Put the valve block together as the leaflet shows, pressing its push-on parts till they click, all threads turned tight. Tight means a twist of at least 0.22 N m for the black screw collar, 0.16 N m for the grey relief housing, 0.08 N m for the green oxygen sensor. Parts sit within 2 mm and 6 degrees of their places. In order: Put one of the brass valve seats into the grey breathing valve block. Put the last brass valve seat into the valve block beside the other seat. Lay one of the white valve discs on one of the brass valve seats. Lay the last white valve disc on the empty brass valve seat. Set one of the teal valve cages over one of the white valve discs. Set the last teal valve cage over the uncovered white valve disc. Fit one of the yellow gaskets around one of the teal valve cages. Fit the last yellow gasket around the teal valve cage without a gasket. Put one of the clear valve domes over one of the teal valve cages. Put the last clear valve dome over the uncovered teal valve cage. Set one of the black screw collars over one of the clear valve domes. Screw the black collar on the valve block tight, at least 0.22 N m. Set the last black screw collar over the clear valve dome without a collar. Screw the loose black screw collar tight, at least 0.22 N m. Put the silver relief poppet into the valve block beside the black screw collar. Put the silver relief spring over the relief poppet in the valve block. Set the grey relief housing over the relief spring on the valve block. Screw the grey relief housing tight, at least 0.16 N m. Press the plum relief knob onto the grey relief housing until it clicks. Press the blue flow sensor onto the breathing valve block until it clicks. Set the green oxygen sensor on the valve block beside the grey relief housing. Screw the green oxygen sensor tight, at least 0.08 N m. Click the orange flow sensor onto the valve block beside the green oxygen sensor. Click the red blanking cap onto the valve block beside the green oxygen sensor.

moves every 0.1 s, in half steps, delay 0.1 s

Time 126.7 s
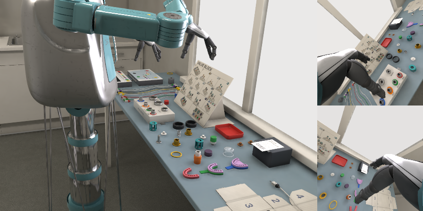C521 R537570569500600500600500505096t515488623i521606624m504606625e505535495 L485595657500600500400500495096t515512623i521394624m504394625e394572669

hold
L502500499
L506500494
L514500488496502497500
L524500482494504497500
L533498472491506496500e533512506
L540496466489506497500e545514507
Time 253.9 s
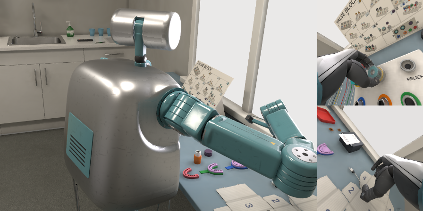C521 R603639486500600500582500558036t515512611i515582612m506544574e575596399 L502655681500600499424500435038t516481624i524428625m506428625e433607615

Rt503488511i503515512m499512533
Rt500480511i506518510m499541547
Rt498482507i506513506m500555539
Rt500487501i506506501m502550518
Rt499494500i503504500m501529503
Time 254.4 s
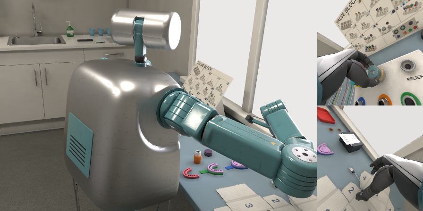C521 R603639486500600500582500558093t515490624i522603625m506594626e575596399 L502655681500600500424500435038t516481624i524428625m506428625e433607615

Ri502503499m501512499
hold
hold
R515504482500508500500t500511502i500492501m500496500 Lt500494499i500503499m500503499
R533508461500518500500t500516502i500486501m500490500 L500498500t500499500i500501500m500501500
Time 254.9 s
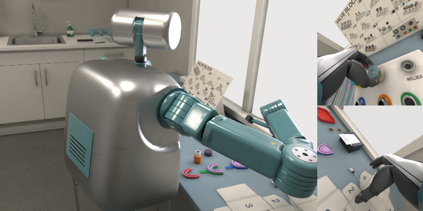C521 R604639485500600500583500556096t515490623i524604624m506605625e574596398 L502655681500600499424500435038t516481624i524428625m506428625e433607615

R550514442500526500500t500517501i500485501m500488500 L500496500t500501500i500499500m500499500
R561516429500532500500t500513500i500487500m500488500 L500494500t500501500i500498500m500498500
R568518421500536500500t500505500i500494500m500488500 L500486500t500502500i500498500m500498500
R572520416500540500500t500506500i500495500m500489500 L500474500t500502500i500497500m500497500
R572520416499540498500t500504500i500496500m500495500 L502460495t500506500i500494500m500493500
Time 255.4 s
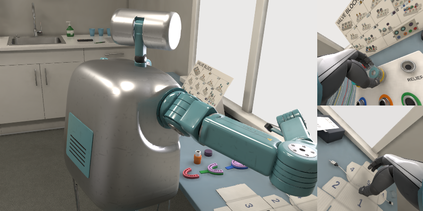C521 R620643466499600500595501530063t515508624i524586625m506586625e569590391 L502652681500600500424500435044t515484624i524425625m506425625e433606615

R573520418499538498500t500501500i500499500m500500499 L503450485t500504500i500494500
R573518418500538500500t500505500i500497500m500499500 L509450454500502500500
R572518416500540500500t500501500i500499500m500498500 L514460423500504500500e451470495
R574518415499540498500t500503500i500498500m500498500 L517476403500504500500i500499500
R572520416499538498500t500499500m500498500 L519488395500504500500
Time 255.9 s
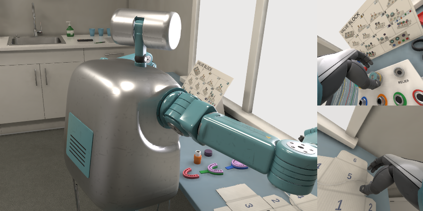C521 R639648445499600500600501495056t515512624i524583625m506583625e568589390 L504641668500600501423500436053t515488624i524419625m506419625e424600614

R573520418499538498500 L522496392498504501500
R573520418499540498500 L520496392498504501500
R573520418497540499500 L520494392499504498500
R571520419498538501500 L520494392499504498500
R567520423500536500500 L520496392498506501500
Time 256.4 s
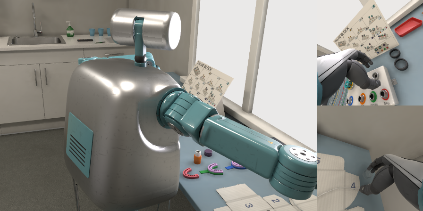C521 R658653423499600500592501460056t515512624i524582625m506582625e572596396 L509640639500600501421501439054t515488624i524419625m506419625e418596613

R560522434499532498500e529526543 L519494395
R542526456499524498500 L519494402498504501500
R523526476499516498500 L516496413
R509520491499508498500 L513498433499504498500
L508498452
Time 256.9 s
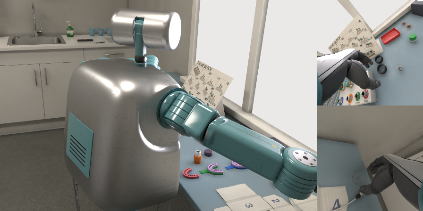C521 R667659412499600501582501443056t515512624i524582625m506582625e577601404 L514639616500600501419501442054t515488624i524419625m506419625e422601613

L504498475498502501500
hold
hold
hold
hold
hold
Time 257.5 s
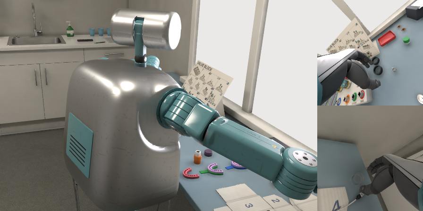C521 R667660412500600500582500443056t515512624i524582625m506582625e577601404 L514638613500600500418500442054t515488624i524419625m506419625e423602614

hold
R501498502
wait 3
R509514504
R519528505
R518540504
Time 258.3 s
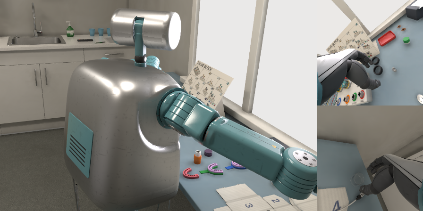C521 R669661413500600501582500443056t515512624i524582625m506582625e579603407 L514638613500600500418500442054t515488624i524419625m506419625e423602614

R509544500
R502542499
R500534500
R500526500
R500520500
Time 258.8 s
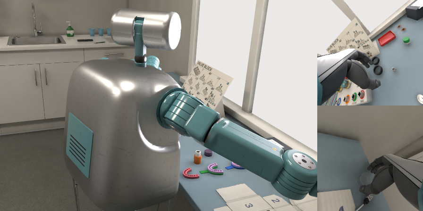C521 R671671413500600500582500443056t515512624i524582625m506582625e580607412 L514638613500600500418500442054t515488624i524419625m506419625e423602614

hold
hold
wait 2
Rt500503500i500497500m500497500
Rt500505500i500495500m500495500
Ri500495500
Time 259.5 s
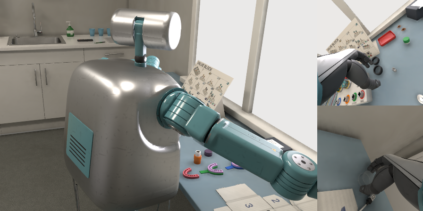C521 R671673413500600500582500443053t515513624i524581625m506581625e580608412 L514638613500600500418500442054t515488624i524419625m506419625e423602614

Rt500504500i500495500m500495500
Rt500504500i500495500m500495500
Rt500504500i500495500m500495500
Rt500504500i500495500m500495500
Rt499500500i501500500m501500500
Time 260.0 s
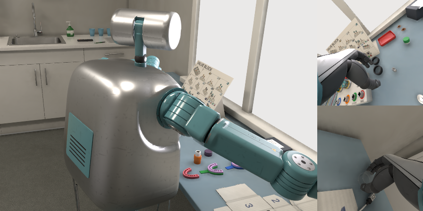C521 R671673413500600500582500443041t515518625i524573625m506574625e580608412 L514638613500600500418500442054t515488624i524419625m506419625e423602614

Rt500505499i500499499m500499499
R500502500t500509498i499497499m500497499
Rt501511498i499496499m499495499
Ri499495500
Rt501510499i500494500m500494499
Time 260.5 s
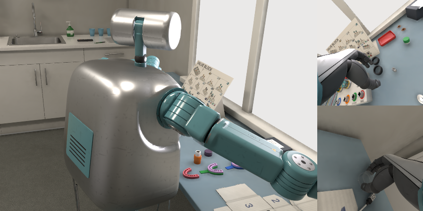C521 R671673413500600500582500443039t515520624i524573625m506574625e580608412 L514638613500600500418500442054t515488624i524419625m506419625e423602614

hold
hold
hold
R500488500
R500472500
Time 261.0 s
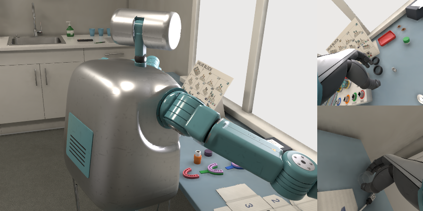C521 R670672413500600500582500443039t515519624i524572626m507573625e580608412 L514638613500600500418500442054t515488624i524419625m506419625e423602614

R500450500
R496436505
R486422519500494500500
R470418540500488500500
R451434560500482500500
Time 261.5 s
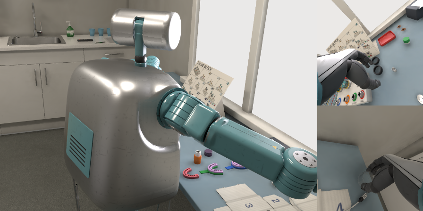C521 R667655417500600500585500447039t515519624i524572626m507573625e577601404 L514638613500600500418500442054t515488624i524419625m506419625e423602614

R437458576498478501500
R431476585499478503500
R428484588501478502500e488476479
R426488589501476502500e492482486
R428488588501476502500
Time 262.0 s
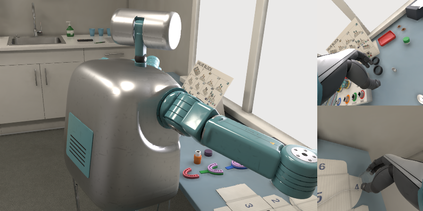C521 R650648438501600499593499464039t515519624i524572626m507573625e573595397 L514638613500600500418500442054t515488624i524419625m506419625e423602614

R428488588501476502500
R429486590501478502500
R429486590501478502500
R428486588501476502500t502511499i499495499
R428486588501476502500
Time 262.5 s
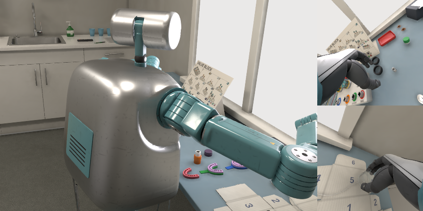C521 R631644461500600499599500484039t515519625i524572626m507573625e574597399 L514638613500600500418500442054t515488624i524419625m506419625e423602614

R430486588500478500500
R430486588500478500500
R430486588501476502500e526522550
R430486588501476502500e527522556
R430486588501478502500e527524565
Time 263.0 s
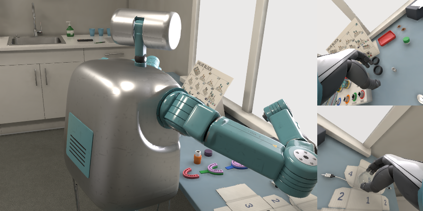C521 R613640484500600500600500505039t516519625i524572626m507573625e580603410 L514638613500600500418500442054t515488624i524419625m506419625e423602614

R430486588500478500500
R430486588500478500500
R433486581500478500500
R442486572501480502500
R453492556501484502500
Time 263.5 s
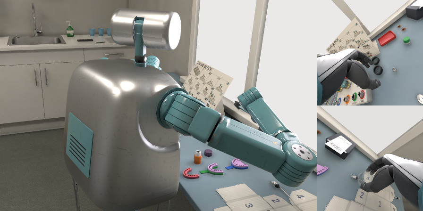C521 R596637505500600500597500524039t516519625i524572626m507573625e586610431 L514638613500600500418500442054t515488624i524419625m506419625e423602614

R468494541500490500500e510494543
R484498520e507488521
hold
R500500500
hold
hold
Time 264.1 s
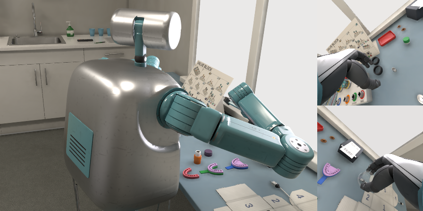C521 R591636511501600500596500529039t516519625i524572626m507573625e587609436 L514638613500600500418500442054t515488624i524419625m506419625e423602614

B500502500
B501508499
Rt500510498 B502517497
B503526495
B504534494
B505542494
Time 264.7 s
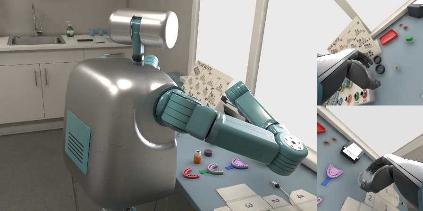C521 R588636517500600500596500528039t516519625i524572626m507573625e581609444 L511638619500600500418500443054t515488624i524419625m506419625e420602623

B506548493
B507554491
B507559490
B507563489
B508566489
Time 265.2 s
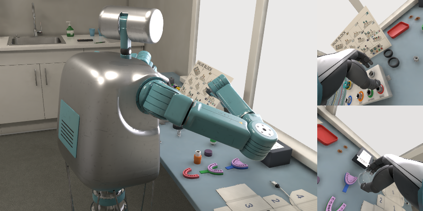C521 R575636539500600500597500524039t516519625i524572626m507573625e566609467 L502638644500600500416500446054t515488624i524419625m506419625e410602652

B508568489
B509569489
B509568489
B508567489
B507564490
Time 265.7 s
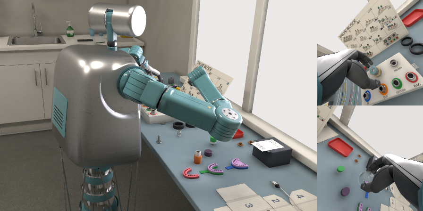C521 R560636568501600500598500520039t516519625i524572626m507573625e548609497 L492638676500600500414500450054t515488624i524419625m506419625e400602688

B507560490
B507556491
B506550492
B505543493
B504536494
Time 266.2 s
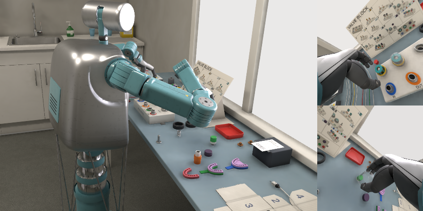C521 R548636592501600500599500517039t516519625i524572626m507573625e534609520 L483638702500600500412500453054t515488624i524419625m506419625e393602716

B504528495
B503520497
B501512498
B500505499
B500506499
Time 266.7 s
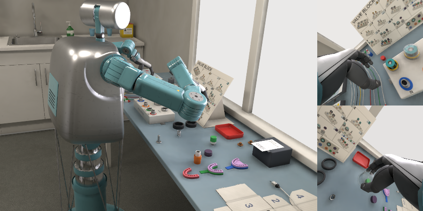C521 R544636602501600500599500515039t516519625i524572626m507573625e530609528 L481638713500600500411500454054t515488624i524419625m506419625e391602726

B500514498
B500525497
B500534496
B500542494
B500548493
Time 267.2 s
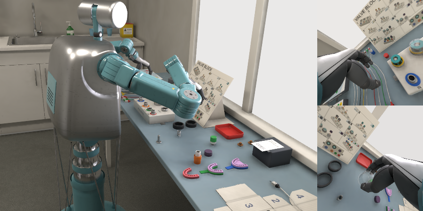C521 R538636610500600500599500514039t516519625i524572626m507573625e522609539 L477638722500600500411500455054t515488624i524419625m506419625e386602739

B500554492
B499559492
B499564491
B500567491
B501568490
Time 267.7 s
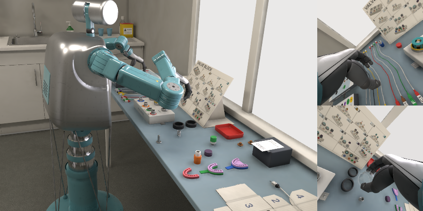C521 R524636635500600500599500511039t516519625i524572626m507573625e505609565 L466638748500600500409500458054t515488624i524419625m506419625e375602769

B500569490
B500569490
B500567491
B500564491
B500560492
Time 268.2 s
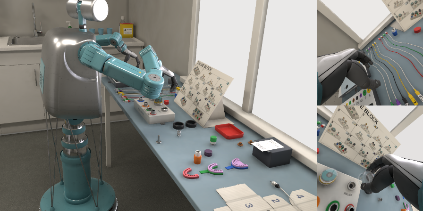C521 R509636665501600500600499508039t516519625i524572626m507573625e487609595 L455638780500600500408500461054t515488624i524419625m506419625e365602804

B500555492
B500549493
B500542494
B499534495
L501500497 B499526496
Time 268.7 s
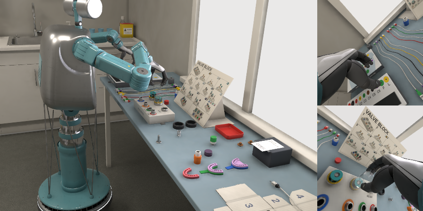C521 R498636686501600500600499505039t516519625i524572626m507573625e476609616 L447638804500600500407500463054t515488624i524419625m506419625e359602827

B500518498
B500509499
hold
hold
hold
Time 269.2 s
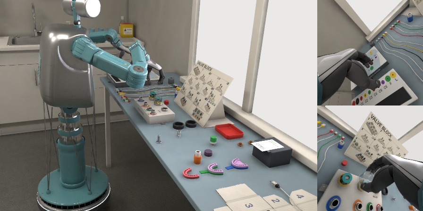C521 R496636691500600500600500504039t516519625i524572626m507573625e473609620 L446638809500600500407500464054t515488624i524419625m506419625e357602832

hold
hold
hold
R499502503
R499514514
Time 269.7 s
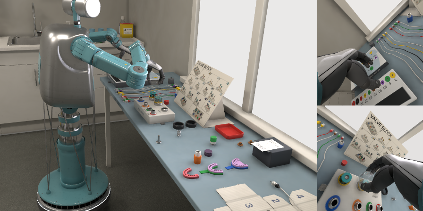C521 R496636691501600500600500504039t516519625i524572626m507573625e473609620 L446638809500600500407500464054t515488624i524419625m506419625e357602832

R495526528
R494536538
R494540542
R494536538
R496526530
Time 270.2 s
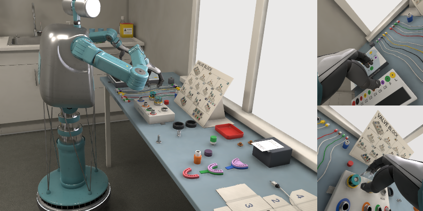C521 R494645700500600500600500504039t516519625i524572626m507573625e474614628 L446638809500600500407500464054t515488624i524419625m506419625e357602832

R498514517
R498506505
hold
hold
hold
hold
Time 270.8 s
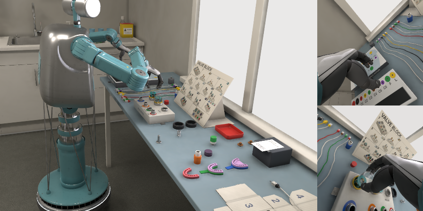C521 R494646703500600500600500504039t516519625i524572626m507573625e474615630 L446638809500600500407500464054t515488624i524419625m506419625e357602832

hold
R501502502501500502500
R502506503
R501510502
R500512500
R500518500
R500522500
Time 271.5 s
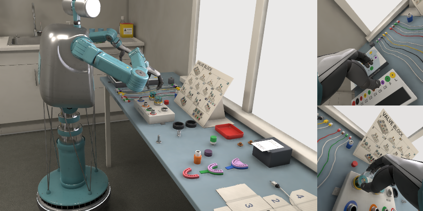C521 R494649703500600500600500504039t516519625i524572626m507573625e473617630 L446638809500600500407500464054t515488624i524419625m506419625e357602832

R500526500
R500526500
R500520500
R500512500
hold
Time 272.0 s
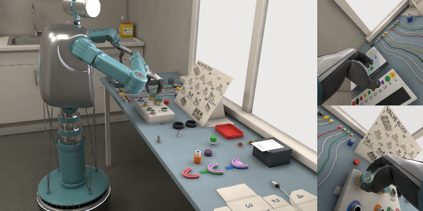C521 R494655703500600500600500504039t516519625i524572626m507573625e472619629 L446638809500600500407500464054t515488624i524419625m506419625e357602832

hold
hold
Rt500505499i500498499m500498499
R500498500t500501500i500499500m500499500
Rt500499500i500501500m500501500
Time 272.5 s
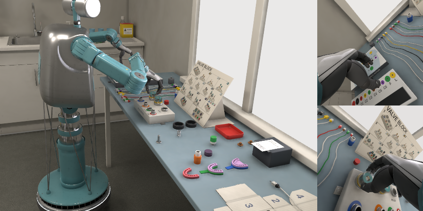C521 R494655703500600500600500504040t516518625i524572625m507573625e472619629 L446638809500600500407500464054t515488624i524419625m506419625e357602832

R500494500t500498500i500502500m500502500
R500486500t500498500i500503500m500503500
R502474499t500497500i500503500m500503500e510482501
R507458492500502500500t500493500i500509500m500508500
R516448480500508500500t500488500i500513500m500512500
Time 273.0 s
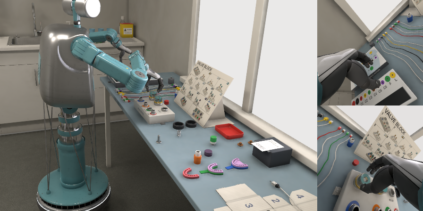C521 R495650702500600500600500504048t516514625i524577625m507578626e473616629 L446638809500600500407500464054t515488624i524419625m506419625e357602832

R536458454500518500500t500489500i500513500m500512500
R557480429498526501500
R568498413498532501500
R572508412500534500500
R572514412500534500500t499499500e484486451
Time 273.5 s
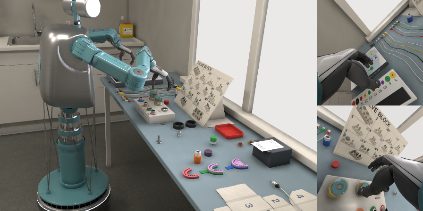C521 R509645685499600500598501481071t516504625i524590626m507590626e472612619 L446638809500600500407500464054t515488624i524419625m506419625e357602832

R572514412500534500500e485484458
R571514410499534498500e487486464
R569514411499534498500e489490472
R572514412499534498500e493492479
R572514412500534500500
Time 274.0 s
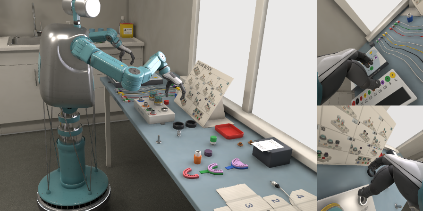C521 R527648661499600500588501452072t515503625i524590626m507590626e469608610 L446638809500600500407500464054t515488624i524419625m506419625e357602832

R572514412500534500500
R568516413499534498500
R563524421499532498500
R553532436499528498500
R533538461499522498500
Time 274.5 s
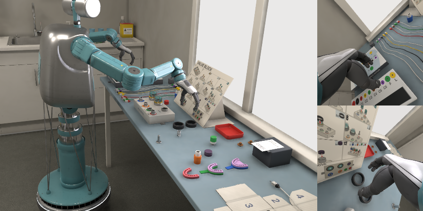C521 R544654640499600501570501429072t515503625i524590626m507590626e470609612 L446638809500600500407500464054t515488624i524419625m506419625e357602832

R514538483499516498500
R502526499
hold
hold
hold
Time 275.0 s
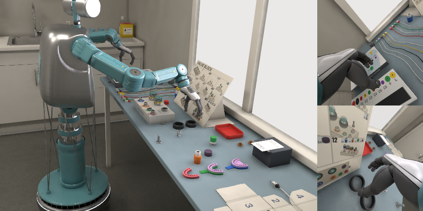C521 R546659638500600500565500424072t515503625i524590626m507590626e470611614 L446638809500600500407500464054t515488624i524419625m506419625e357602832

hold
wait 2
R500518500
R501538502
R499550503499500498500e497512506
R499550503
